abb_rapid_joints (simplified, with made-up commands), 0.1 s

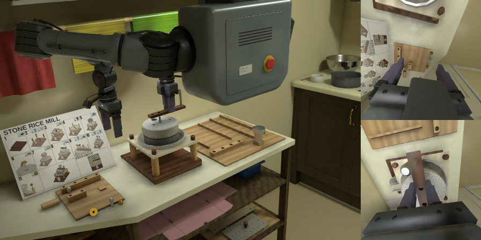R joints 102 13 -115 100 -67 8 85, 447 -40 263, 0 0 -100, -100 -1 0, 28. L joints 108 53 -122 124 -70 0 69, 385 264 272, 0 0 -100, -100 -1 0, 86. Torso joints 719. Base. Camera -748 723 776, 77 -52 -37, -58 -81 -6
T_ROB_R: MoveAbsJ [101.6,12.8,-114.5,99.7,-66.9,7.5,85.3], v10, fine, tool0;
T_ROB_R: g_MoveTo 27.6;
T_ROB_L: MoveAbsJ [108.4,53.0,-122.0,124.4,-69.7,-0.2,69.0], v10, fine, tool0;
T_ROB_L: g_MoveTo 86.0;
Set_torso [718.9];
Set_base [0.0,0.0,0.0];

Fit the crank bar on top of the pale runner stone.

T_ROB_R: MoveAbsJ [100.7,12.1,-115.2,99.0,-66.7,6.9,84.8], v60, fine, tool0;
T_ROB_R: g_MoveTo 0.0;
